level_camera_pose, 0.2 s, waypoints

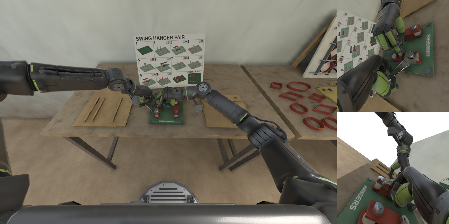R -45 419 394, -62 79 2, -79 -62 1, 0, tips 21 44 80, 17 50 125, 6 44 75, -10 40 66, -22 38 60. L -118 433 417, -11 99 8, -78 -3 -63, 4, tips 18 -33 107, 18 -58 108, 7 -45 62, -10 -43 56, -22 -42 51. Base. Head 0 50. Camera 463, 0 77 64, 100 0 0
R489605348438579502421438501000t500500500i500500500m500500500r500500500l500500500 L470608354489599508422497437004t500500500i500500500m500500500r500500500l500500500 B500500500 E500500

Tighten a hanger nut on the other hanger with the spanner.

R488607348439580502420439501000i499502500 L471608355489599509419497441000t502477485i505522485m500501501
